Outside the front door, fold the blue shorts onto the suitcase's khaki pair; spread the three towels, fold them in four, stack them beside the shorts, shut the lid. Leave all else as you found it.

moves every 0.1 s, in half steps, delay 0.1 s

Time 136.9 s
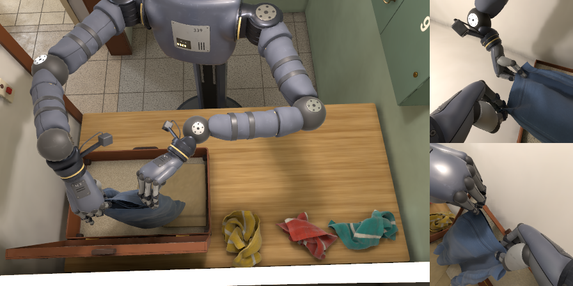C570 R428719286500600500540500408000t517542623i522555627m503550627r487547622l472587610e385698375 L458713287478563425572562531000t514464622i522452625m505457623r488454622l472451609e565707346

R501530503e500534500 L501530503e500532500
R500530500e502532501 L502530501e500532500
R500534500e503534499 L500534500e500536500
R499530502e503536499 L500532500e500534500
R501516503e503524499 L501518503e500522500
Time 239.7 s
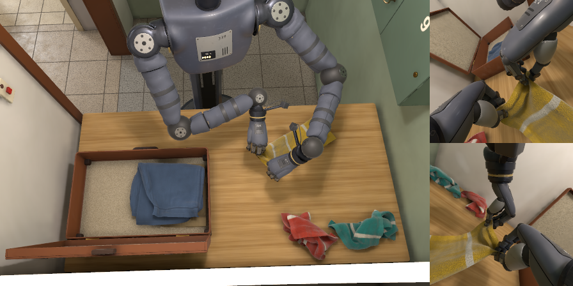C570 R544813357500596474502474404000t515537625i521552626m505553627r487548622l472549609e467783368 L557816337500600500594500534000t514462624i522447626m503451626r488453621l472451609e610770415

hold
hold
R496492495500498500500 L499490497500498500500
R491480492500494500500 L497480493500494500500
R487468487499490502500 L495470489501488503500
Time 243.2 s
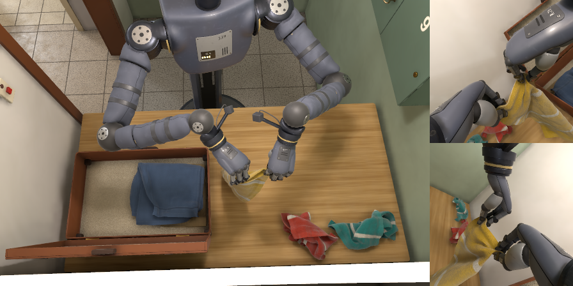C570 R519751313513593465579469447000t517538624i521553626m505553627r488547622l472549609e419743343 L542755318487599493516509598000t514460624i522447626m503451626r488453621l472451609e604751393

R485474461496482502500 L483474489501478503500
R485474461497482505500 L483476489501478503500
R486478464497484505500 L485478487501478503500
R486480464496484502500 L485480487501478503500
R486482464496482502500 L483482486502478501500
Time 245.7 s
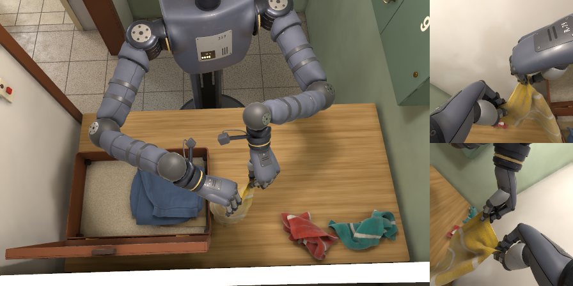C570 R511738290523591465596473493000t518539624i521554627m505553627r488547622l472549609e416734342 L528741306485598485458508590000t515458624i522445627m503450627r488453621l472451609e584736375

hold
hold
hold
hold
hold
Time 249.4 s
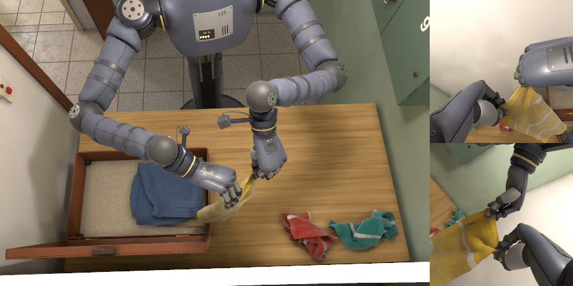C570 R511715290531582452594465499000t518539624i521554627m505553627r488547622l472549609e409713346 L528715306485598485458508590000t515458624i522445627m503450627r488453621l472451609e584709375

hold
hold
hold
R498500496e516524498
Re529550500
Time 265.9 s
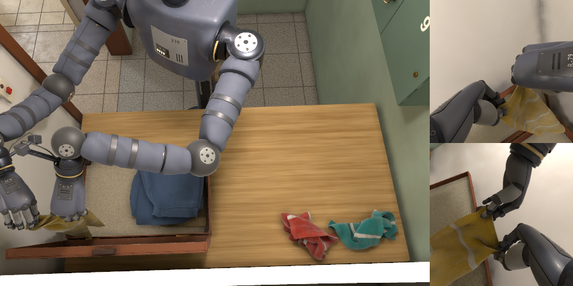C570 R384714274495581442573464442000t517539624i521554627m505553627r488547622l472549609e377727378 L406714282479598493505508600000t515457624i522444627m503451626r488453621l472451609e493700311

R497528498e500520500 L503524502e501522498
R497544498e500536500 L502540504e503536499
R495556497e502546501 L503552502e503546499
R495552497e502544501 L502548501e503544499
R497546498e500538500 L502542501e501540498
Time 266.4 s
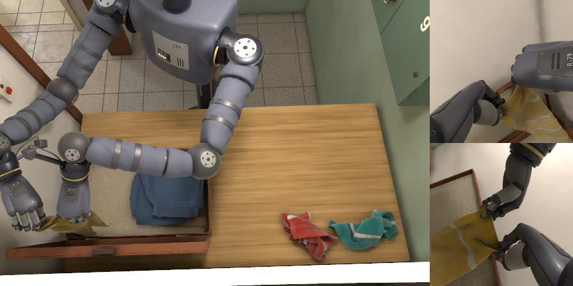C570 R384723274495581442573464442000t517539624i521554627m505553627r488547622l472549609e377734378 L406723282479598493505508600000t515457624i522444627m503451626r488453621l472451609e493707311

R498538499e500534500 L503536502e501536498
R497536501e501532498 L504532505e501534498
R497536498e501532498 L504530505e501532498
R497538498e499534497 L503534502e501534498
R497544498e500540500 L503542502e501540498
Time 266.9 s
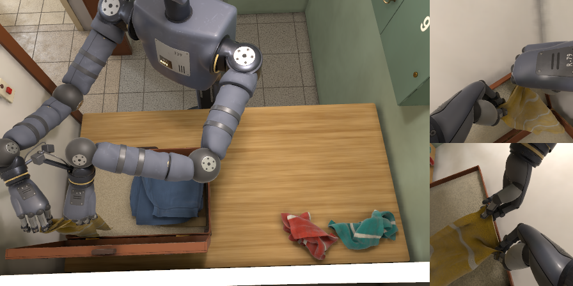C570 R384733274495581442573463442000t517539624i521554627m505553627r488547622l472549609e377743378 L406732282479598493505508600000t515457624i522444627m503451626r488453621l472451609e493717311

R497544498e500538500 L503540502e501540498
R497538498e501534498 L503534502e500534500
R497526498e501526496 L503522502e500526500
hold
hold
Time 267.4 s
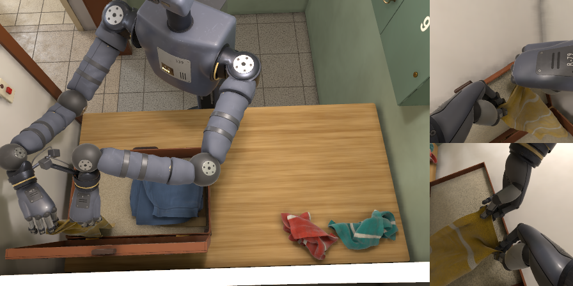C570 R384741274495581442573463442000t517539624i521554627m505553627r488547622l472549609e377753378 L406741281479598493505508600000t515457624i522444627m503451626r488453621l472451609e493726311

hold
hold
hold
R496508499
R494512501 L501508506501502498500
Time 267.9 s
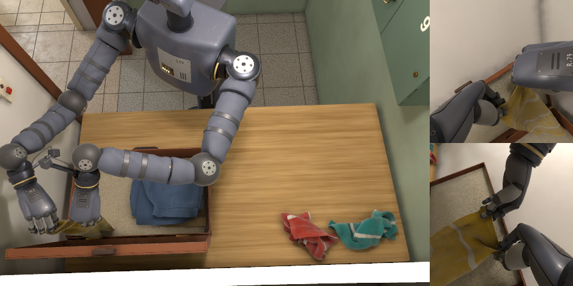C570 R384740274495581442573463442000t517539624i521554627m505553627r488547622l472549609e377753378 L406740282479598493505508600000t515457624i522444627m503451626r488453621l472451609e493726311

R494518506502504501500e487510513 L502516508501504498500
R491528510502506501500e478514522 L501526513501506498500
R488536514503508499500e483524525 L499530516501506498500
R488538514501508498500e492528523 L499532516501508498500
R488538514500508500500 L499534516501508498500
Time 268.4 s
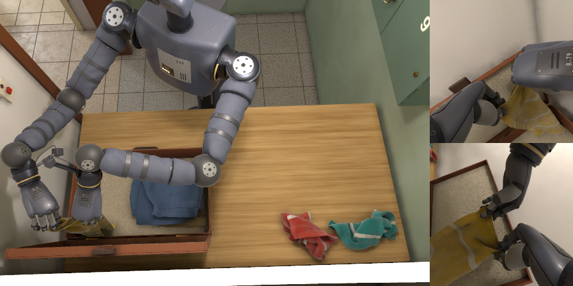C570 R383746277493582443571464440000t517539624i521554627m505553627r488547622l472549609e374756382 L405746284479598495509507599000t515457624i522444627m503451626r488453621l472451609e493729311

R490536515502510501500 L500534517501508498500
R489536517 L501532520501508498500
R488532521502506501500 L500528522501508498500
R488528525 L499524526501508498500
R490524529 L500522532501508498500
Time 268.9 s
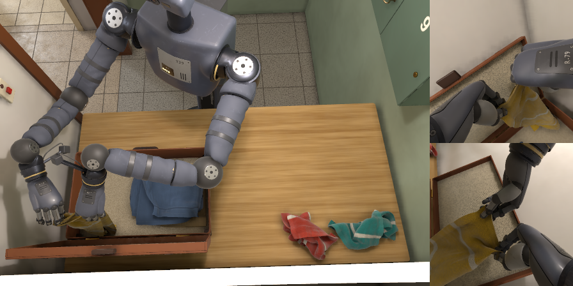C570 R381753282490582443568464436000t517539624i521554626m505554627r488547622l472549609e373763388 L404753288480598496515507599000t515458624i522444627m503451626r488453621l472451609e495734311

R492522530 L502520533501506498500
R492520530 L502518533501506498500
R490522532 L502518533501508498500
R490522532 L502518533499508497500
R490520532 L502518533498508499500
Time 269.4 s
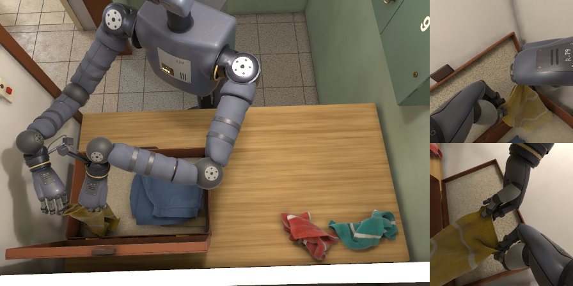C570 R380758291490582443568464436000t517539624i521554627m505554627r488547622l472549609e371770395 L404758296480598497520507598000t515458624i522444627m503451626r488453621l472451609e495738312

R492520530 L502518533500508500500
R493520532 L502520533503506499500e506506499
R493520532 L502518533501506498500e503504499
R492520533 L501518530501508498500
R490520532 L500518532501508498500
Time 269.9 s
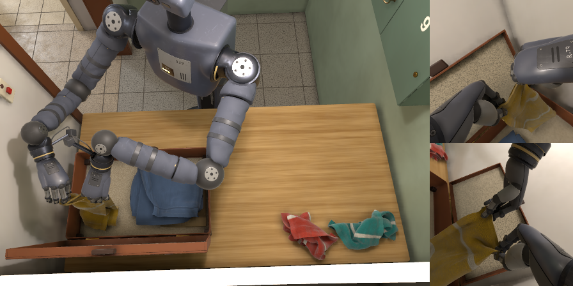C570 R380762299490582443568464436000t517539624i521554626m505554627r488547622l472549609e369775404 L403762304479598498525508597000t515458624i522444627m503451626r488453621l472451609e496740312

R490520532 L502518533501508498500
R493520532 L502518533501508498500
R495520533 L502520533501508498500
R493520532 L502520533
R493522532503504499500 L502520533
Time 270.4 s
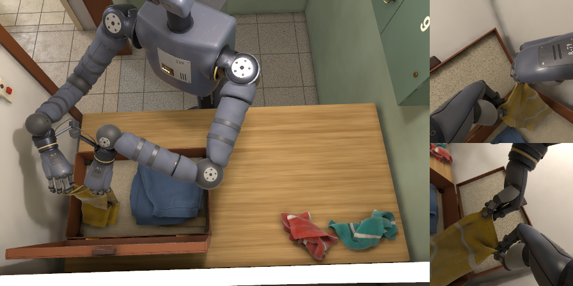C570 R379766308490582443568464436000t517539624i521554627m505554627r488547622l472549609e367779413 L403766311479598499530507595000t515458624i522444627m503451626r488453621l472451609e495743313

R494524530504502501500 L502522533
R494524530506502502500 L502524533
R494522530 L502524533
R494522530504502501500 L502522533
R494522530506502499500 L504522534
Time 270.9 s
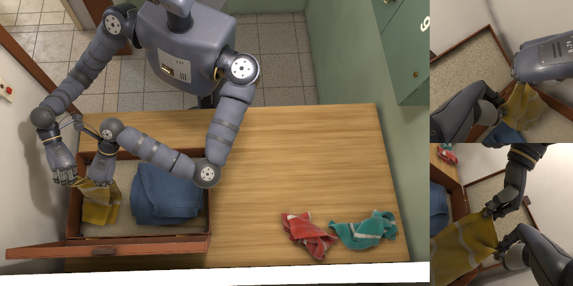C570 R378771317489583446568466435000t517539624i521554626m505554627r488547622l472549609e366782421 L403772319479598499530507595000t515458624i522444627m503451626r488453621l472451609e494747315

R494524530506502499500 L504524534
R494524530504502501500 L502524533
R495522528504502501500 L503522531
R495522528504502501500e505510528 L503522531
R496524531504502501500 L502524533
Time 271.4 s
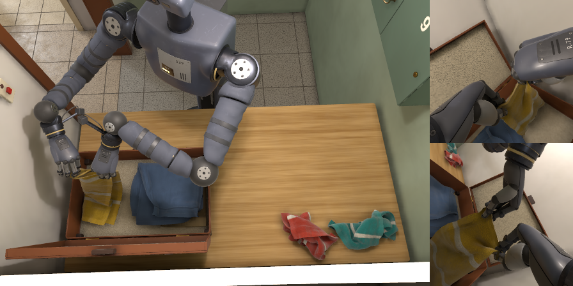C570 R378776325490585448568468434000t517539624i521554626m505553627r488547622l472549609e366783430 L402777327479598499530507595000t515458624i522444627m503451626r488453621l472451609e491751317

R496524531504502501500 L504524534e493508507
R496522531504502501500 L504522534
R494522530506502502500 L502522533
R494524530 L502524533
R495524528506500499500 L502524533
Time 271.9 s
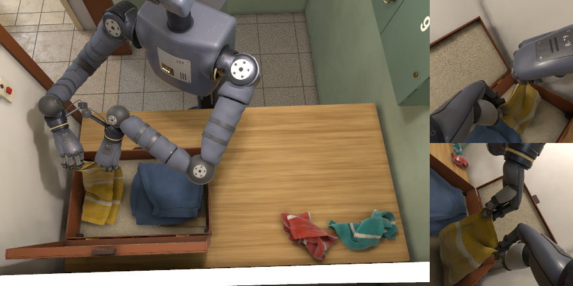C570 R378781333489587451568471432000t517539624i521554626m505553627r488547622l472549609e367785438 L402782335479598499530507595000t515458624i522444627m503451626r488453621l472451609e489754319

R495522528 L503522531
R496518524504502501500 L504518527
R498514518 L503514521
R496508509
L504504505
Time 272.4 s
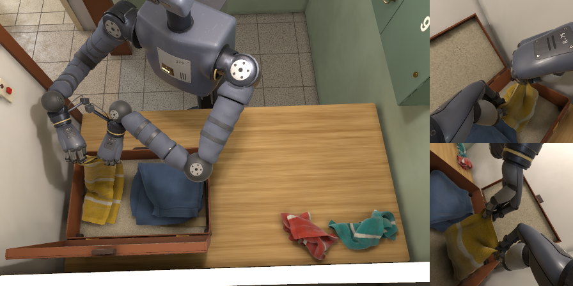C570 R378785340490588454568472432000t517539624i521554626m505553627r488547622l472549609e367785446 L402786341479598499530507595000t515458624i522444627m503451626r488453621l472451609e487757322

hold
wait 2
R496500499 L503500502
R496490499e502490497 L503490502e502484497
R496476499e504474498 L503474502e502468497
R498462499e501460498 L503462502e503460499
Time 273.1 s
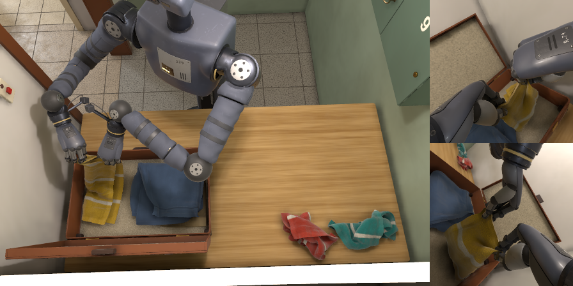C570 R378784340490588454568472432000t517539624i521554626m505553627r488547622l472549609e367784446 L402785341479598500530507595000t515458624i522444627m503451626r488453621l472451609e486756322

R497452501e498454496 L505452503e501456498
R497450501e496454495 L505448503e501454498
R496456499e498456499 L503454502e501456498
R496462499e500458500 L502462501e503460499
R496462499e501458498 L503462502e503460499
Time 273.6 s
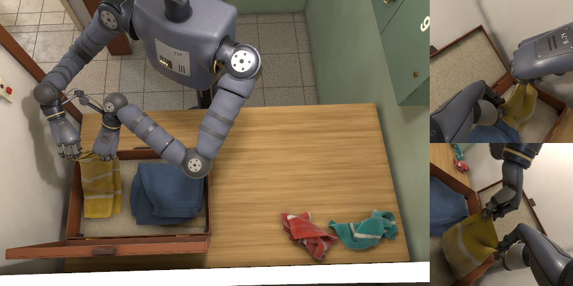C570 R378772340490588454568472432000t517539624i521554626m505553627r488547622l472549609e367773445 L402773341479598499530507595000t515458624i522444627m503451626r488453621l472451609e486744322

R496462499e501458498 L503460502e503460499
R497460501e501458498 L503460502e501458498
R497462501e500460500 L503462502e501460498
R496464499e500462500 L503464502e503462499
R497466498e501462498 L503466502e503464499
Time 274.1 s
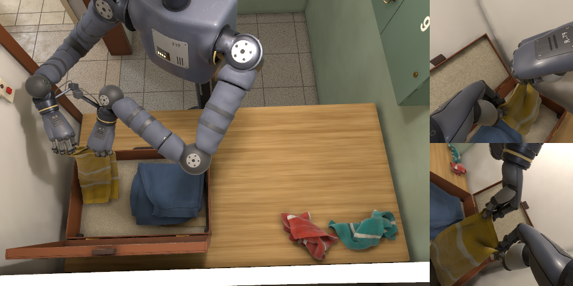C570 R378760340490588454568472432000t517539624i521554626m505553627r488547622l472549609e367761445 L402761341479598499530507595000t515458624i522444627m503451626r488453621l472451609e486733322

R497470498e504462501 L503468502e503464499
R497480501e507468504 L503478502e504468501
R497492501e505482503
hold
hold
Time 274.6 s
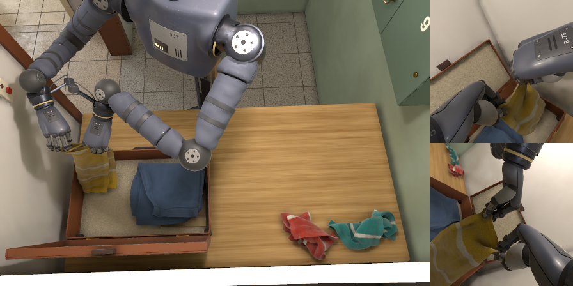C570 R378753340490588454568472432000t517539624i521554626m505553627r488547622l472549609e368753446 L402754341479598500530507595000t515458624i522444627m503451626r488453621l472451609e486724322

hold
L503500502
hold
R497502501
hold
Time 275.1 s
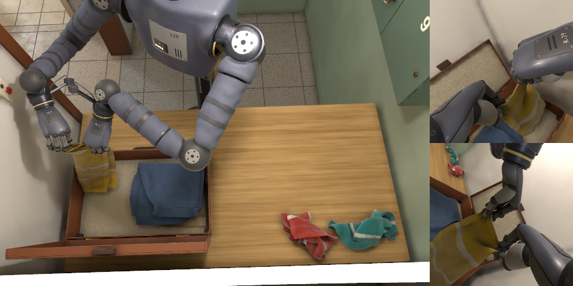C570 R378753340490588454568472432000t517539624i521554626m505553627r488547622l472549609e368753446 L402754341479598500530507595000t515458624i522444627m503451626r488453621l472451609e486724322

hold
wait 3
R497500498 L504500501
R499490494 L507490497
R502478489 L509476490
R505462482 L515460481500504500500
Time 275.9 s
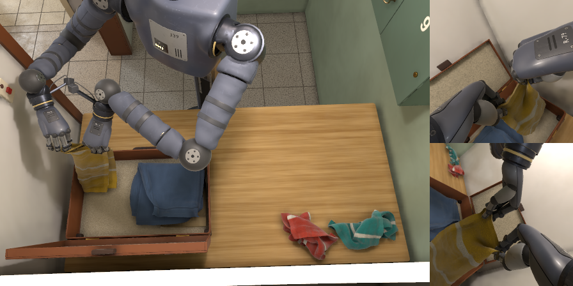C570 R378752339490588454568472432000t517539624i521554626m505553627r488547622l472549609e367753445 L402753341479598500530507595000t515458624i522444627m503451626r488453621l472451609e487724322

R510450475 L518450476e517462475
R511444473 L520444475499502502500e518436466
R511444473 L518442473e522422464
R511444473 L520442475502502501500e527416467
R510448478 L520446477e527432475
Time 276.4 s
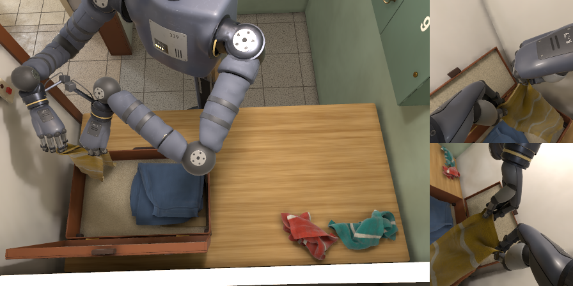C570 R381739334490588454568472432000t517539624i521554626m505553627r488547622l472549609e363749434 L406740334477597499531508595000t515458624i522444627m503451626r488453621l472451609e490711315

R505468486 L515466486500502500500e519464486
R500490493
hold
hold
R506482492502506501500 L514480493498504499500
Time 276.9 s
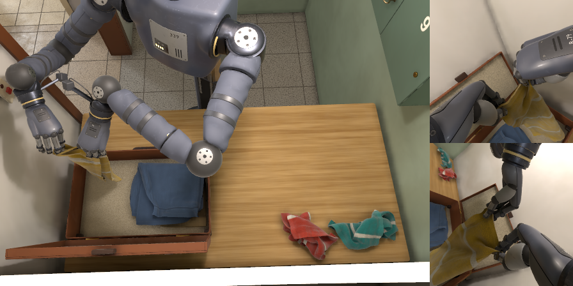C570 R383731330490588454568472432000t517539624i521554626m505553627r488547622l472549609e362746427 L408732331476597499531509595000t515458624i522444627m503451626r488453621l472451609e494702312

R520460482502508501500 L530458481497508498500
R532450478500508500500 L538450475495510497500
R536452479500510500500 L544450474495510497500
R535454480502512501500 L543452476495510497500
R532454481502512501500 L541452479492510497500e547466488
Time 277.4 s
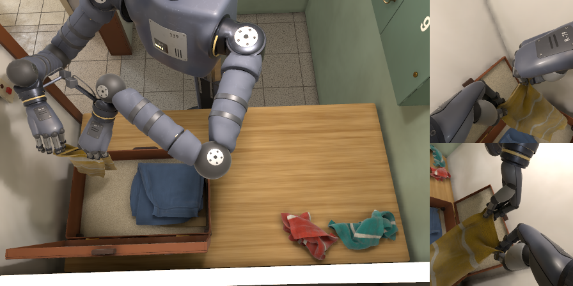C570 R389722327487588454564472429000t517539624i521554626m505553627r488547622l472549609e361742417 L414723326477597497536511592000t515457624i522444627m503451626r488453621l472451609e501697309

R531454482500512500500e511476440 L541452479492510497500
R531456482500510500500 L541452479495510497500
R527464485500508500500 L534462482495508497500
R519474486502508501500 L526472486497506498500
R506488492 L516486494
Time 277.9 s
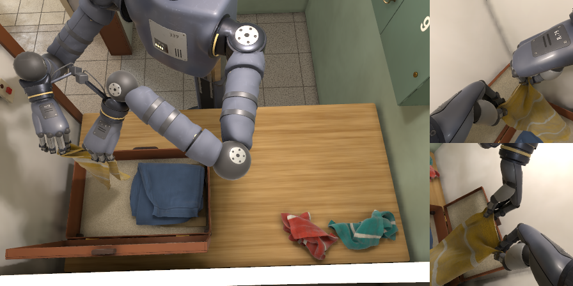C570 R399710323484588455559472424000t517539624i521554626m505554627r488547622l472549609e364735402 L423710320478597493543516589000t515457624i522444627m503451626r488453621l472451609e512690307

hold
L502500501499502497500
hold
R496502499 L504502501
hold
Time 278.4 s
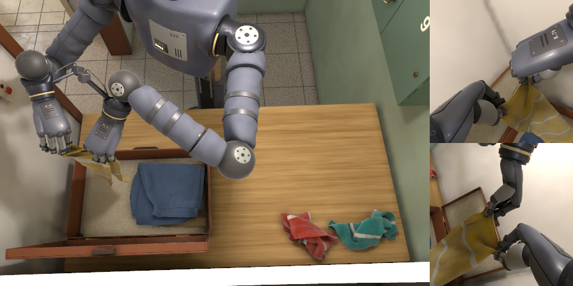C570 R400708322483588456558473423000t517539624i521554626m505554627r488547622l472549609e364733400 L424708319479597492545517588000t515457624i522444627m503451626r488453621l472451609e514689306

B499500503
B497500510
B494500520
R498502499500502500500 L508500503 B492500529
B489500538
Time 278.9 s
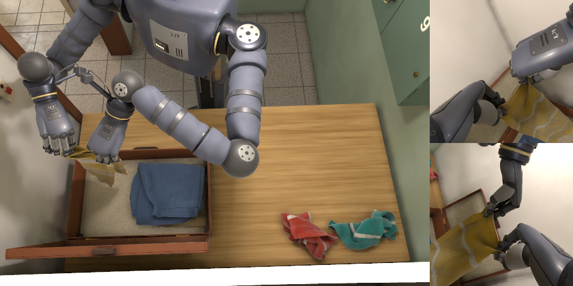C570 R403708321484588456560473425000t517539624i521554626m505554627r488547622l472549609e366733397 L428708318479597492542517589000t515457624i522444627m503451626r488453621l472451609e518689309

B487499546
L509502501 B484499554
B483499560
B481499566
R496502499 L505500503 B479499571
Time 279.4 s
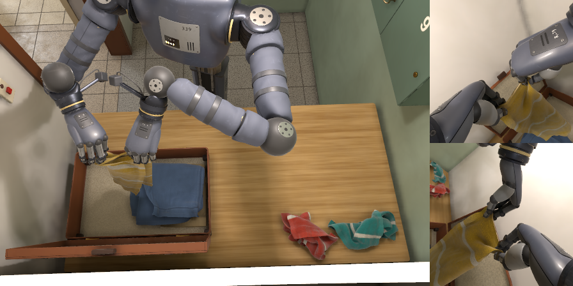C570 R428708315493588453572472437000t517539624i521554627m505553627r488547622l472549609e377733384 L452708318480597488525517595000t515457624i522444627m503451626r488453621l472451609e542689324

B478498575
R498502499 B477498579
B477498580
B476498580
B476498581
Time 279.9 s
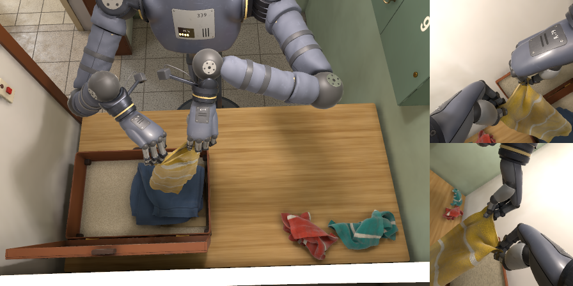C570 R467708316507588453587472460000t517539624i521554627m505553627r488547622l472549609e398733368 L490708326485597483497517599000t515457624i522444627m503451626r488453621l472451609e574689358

L501502506 B477498580
B478498577
B478498574
B479498569
B481498564
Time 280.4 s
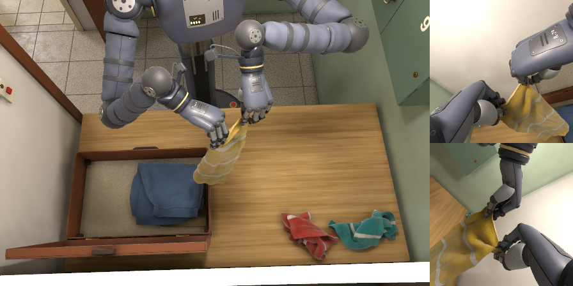C570 R505708329520588457595472488000t518539624i521554627m505553627r488547622l472549609e424733358 L525708345490597479468517593000t515457624i522444627m503451626r488453621l472451609e596689401

L498500503501500498500 B483499558
B485499552
R494504491 B487499545
B490499537
B492499528
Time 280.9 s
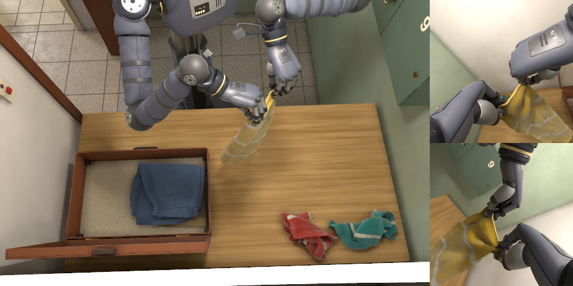C570 R529708346529588462596472508000t518539624i521554627m505553627r488547622l472549609e444733356 L544708365495597477449517584000t515457624i522444627m503451626r488453621l472451609e602689434

R497504491 L500504500 B495499519
B498499510
R495504489 L497502501
R495504489
hold
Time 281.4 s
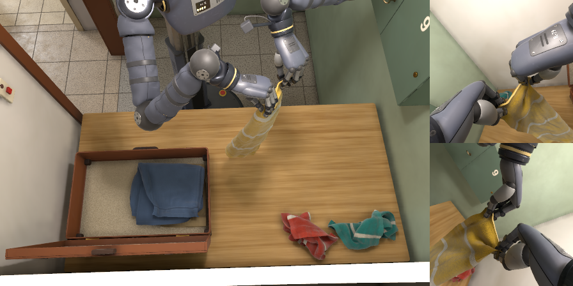C570 R535708351531588464595472514000t518539624i521554627m505553627r488547622l472549609e449733356 L549708371497597477444517581000t515456624i522444627m503451626r488453621l472451609e603689443

hold
hold
R501498503500500500500 L501498503500500500500 B500500500
R504502498 L504502498
R512508489500502500500 L514508493
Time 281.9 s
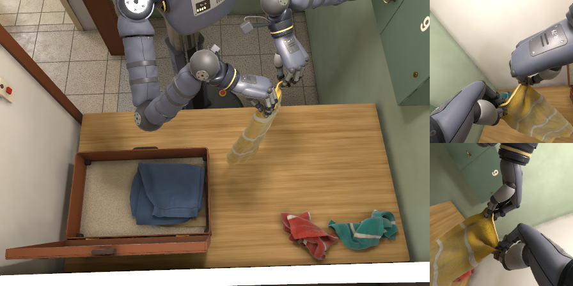C570 R535708351531588464595472514000t518539624i521554627m505553627r488547622l472549609e450733356 L549708371497597477444517581000t515456624i522444627m503451626r488453621l472451609e603689443

R524514482 L528514487500502500500
R536518479502504501500 L538518482500504500500
R545520477500506500500 L547520481502504501500
R546520475 L549520480
R542520473499504502500 L548520479500504500500
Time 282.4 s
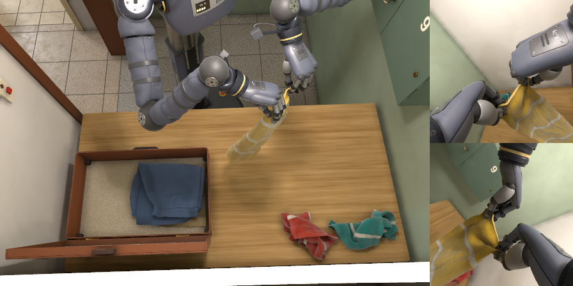C570 R542711347531588464595472513000t518539624i521554627m505553627r488547622l472549609e453734357 L556711366496597477445517582000t515456624i522444627m503451626r488453621l472451609e605692447

R542520473 L546520478500504500500
R542520473500506500500 L547522476
R541522475 L547520476500502500500
R542522473500504500500 L548522479500504500500e508510517
R544522474500504500500 L548522479e508508517
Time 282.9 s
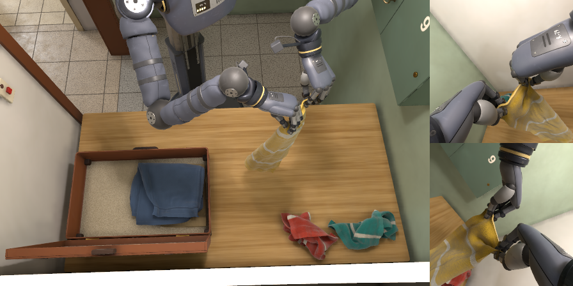C570 R553715341529588463596472510000t518539624i521554627m505553627r488547622l472549609e460733358 L569716360495597477447517583000t515456624i522444627m503451626r488453621l472451609e608697452

R544522474500506500500 L548520479501504503500e505510513
R541520475 L546520478e505512513
R541520475499504502500 L548520479500504500500e503512509
R542522473499504502500 L549520478e503510509
R542522473500506500500e517484497 L549520478500502500500e503508507
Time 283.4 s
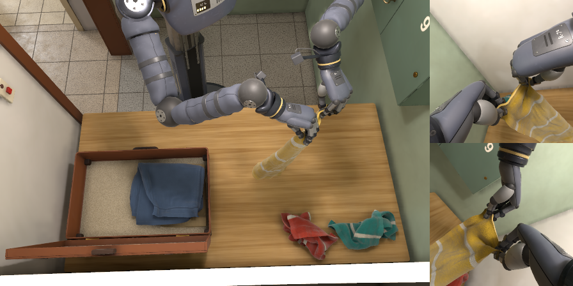C570 R565720335528588462596472507000t518539624i521554627m505553627r488547622l472549609e467732360 L581721353493597477449516584000t515456624i522444627m503451626r488453621l472451609e609699455

R542522473e509474490 L548520479499502502500e502506504
R540522474500504500500e511472488 L546522478499504502500
R540522474500504500500e518476495 L546522478
R541522472498506499500e527484503 L548522479500502500500
R541520472 L548520479500504500500
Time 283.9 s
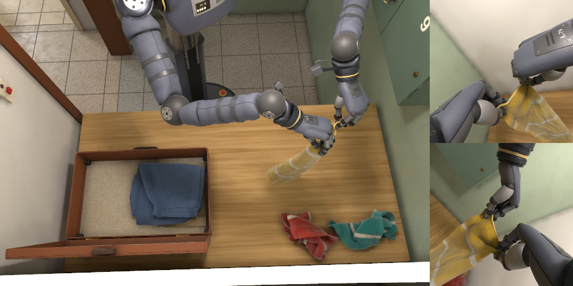C570 R576725328527588462596472505000t518539624i521554627m505553627r488547622l472549609e472726358 L593726347492597477451516585000t515456624i522444627m503451626r488453621l472451609e609701455

R541522475499504502500 L549520478
R542522473499506502500 L551520479500502500500
R541522472 L548520479500502500500
R540522474500504500500 L548520479500504500500
R536520476500504500500 L544518481
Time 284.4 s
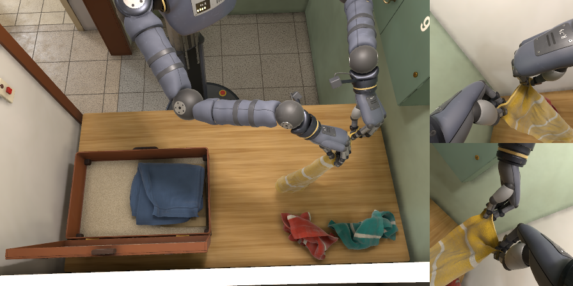C570 R588730322526588461596472502000t518539624i521554627m505553627r488547622l472549609e481721361 L605731340491597477453516587000t515456623i522444627m503451626r488453621l472451609e607703452

R528518480499504502500 L535516487500502500500
R515512486 L523512494
R503508492 L512506501
hold
hold
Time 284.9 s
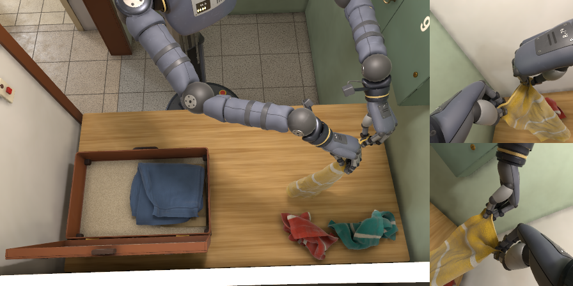C570 R595733318526588460596472500000t518539624i521554627m505553627r488547622l472549609e488717364 L612734336490597477454516587000t515456623i522444627m503451626r488453621l472451609e605703449

hold
hold
hold
hold
hold
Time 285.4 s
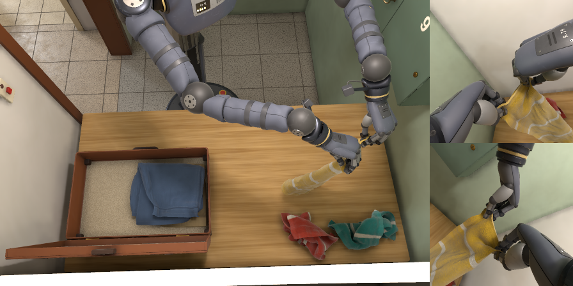C570 R595733318526588460596472500000t518539624i521554627m505553627r488547622l472549609e488717364 L612734336490597477454516587000t515456623i522444627m503451626r488453621l472451609e605703449

hold
hold
hold
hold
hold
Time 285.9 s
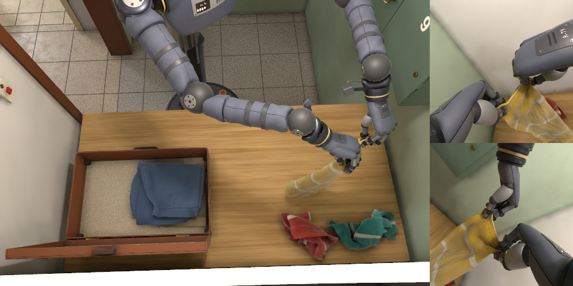C570 R595733318526588460596472500000t518539624i521554627m505553627r488547622l472549609e488717364 L612734336490597476454516587000t515456623i522444627m503451626r488453621l472451609e605703449

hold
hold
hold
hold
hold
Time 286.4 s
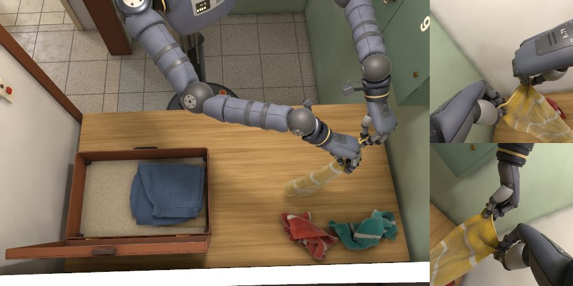C570 R595733319526588460596472500000t518539624i521554627m505553627r488547622l472549609e488717364 L612734336490597476454516587000t515456623i522444627m503451626r488453621l472451609e605703449

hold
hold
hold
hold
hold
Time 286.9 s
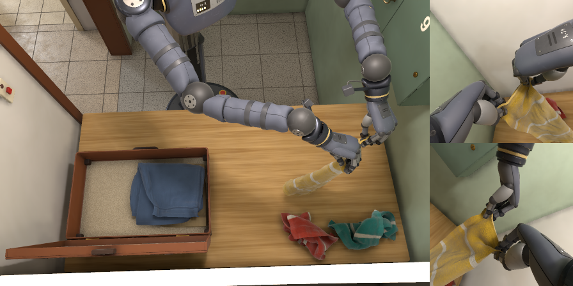C570 R595733319526588460596472500000t518539624i521554627m505553627r488547622l472549609e488717364 L612734336490597476454516587000t515456623i522444627m503451626r488453621l472451609e605703449

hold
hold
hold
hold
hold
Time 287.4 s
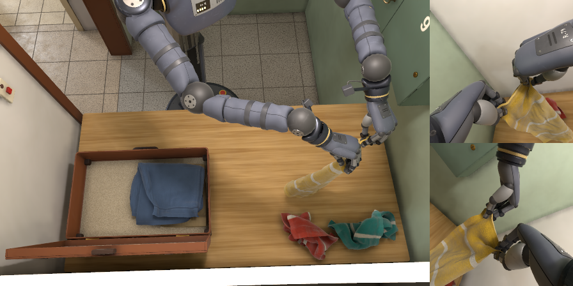C570 R595733318526588460596472500000t518539624i521554627m505553627r488547622l472549609e488717364 L612734336490597476454516587000t515456623i522444627m503451626r488453621l472451609e605703449

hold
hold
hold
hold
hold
